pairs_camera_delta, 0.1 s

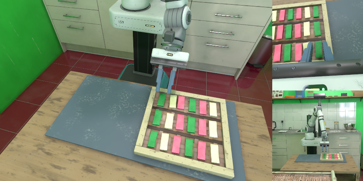R 88 -5 534, -18 98 7, -96 -19 20, 24. Camera 1242, -2 -68 -73

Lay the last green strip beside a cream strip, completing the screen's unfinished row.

position x=+5 y=-40 z=-12 rotation rx=+0.1 ry=+0.0 rz=+0.0 grip=+40
